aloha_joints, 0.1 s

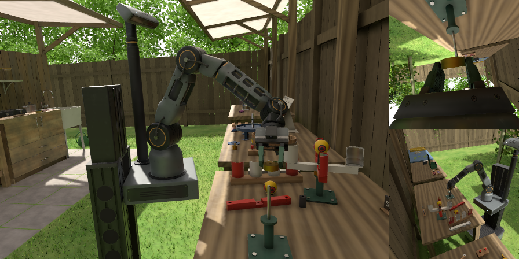R joints 28 20 109 -56 61 -61, 382 -328 219, -29 -67 -68, 92 -40 1, 43. Torso joints 487. Base. Camera 124 -1038 468, 6 98 -19, 100 -7 -5
[0.492, 0.356, 1.897, -0.978, 1.072, -1.066, 0.46, 0.487, 0.000, 0.000, 0.000]

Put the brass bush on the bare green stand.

[0.586, 0.441, 1.757, -0.947, 1.116, -1.107, 0.35, 0.487, 0.000, 0.000, 0.000]
